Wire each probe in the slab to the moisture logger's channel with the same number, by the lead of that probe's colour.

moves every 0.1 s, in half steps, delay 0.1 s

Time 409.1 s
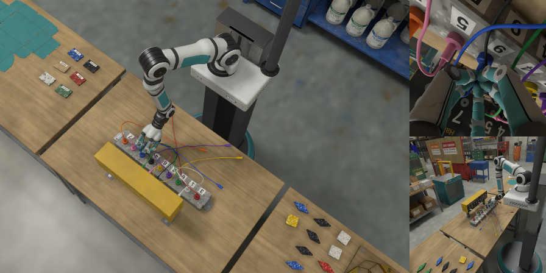C565 R445967448454568442559474423007t500489645i510497643m506508644r494511646l489494645e466823480

R505516503
R503514502t500502500i498501500m498498499r503494497l505503498
R503514502t500502500
R503514502t500502499i498501499m498497499
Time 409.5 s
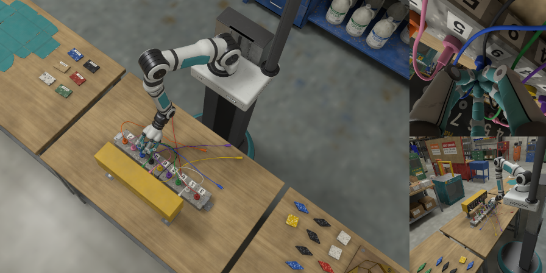C565 R445969448454567442559474423008t500488645i510497644m506509644r493511646l487495645e465825479

R503514502t500503498i497501498m498496498r504493496
R503512502m498496498l508503496
R504512505
R506512506r506492495
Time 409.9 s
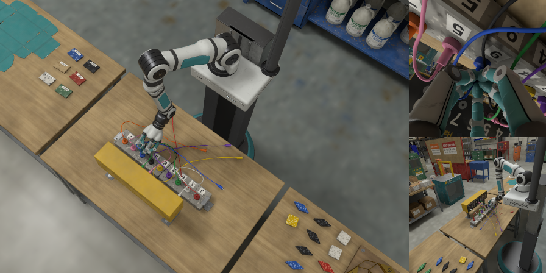C565 R446969448453567442559474423008t500489645i510497644m505509644r491512647l485495646e465826479

R506512506
R508510507
Rr507491495
hold
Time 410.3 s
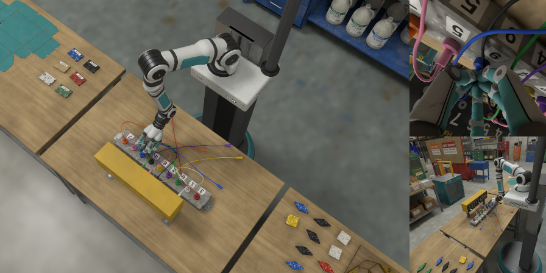C565 R446969449453567442559474423008t500489645i510497644m504509644r490513648l484496647e464826479

hold
R504504505t500502499m500497499
R506500506t500498500i502499500m503501500r505495496l506501497
R506494506t500492501i507497502m507506502r500502498l499499499
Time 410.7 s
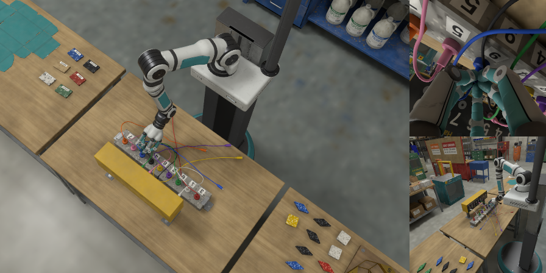C565 R446969449454567442559474423008t500489645i510497644m504509644r490513648l484495647e465826480

R508488507t500490502i510496503m509509503r497505499l495498500
R512474514t500492501m508509502r496506500l494498500
R517462522m506507502
R523450532t500498500m504505501
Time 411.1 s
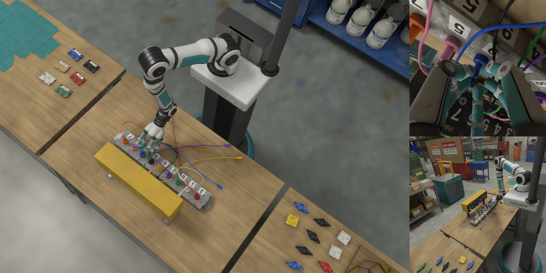C565 R448965451454568443558474423025t500479646i519493647m512516646r488517646l480494646e465823481

R527448537m501502500
R520464526m499499500
R508486510
hold
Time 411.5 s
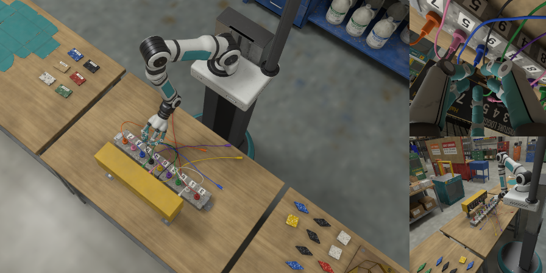C565 R452957457454568443558474423029t500478646i520493647m514519647r487518646l479493646e467814486

hold
hold
hold
R515468506500502496500
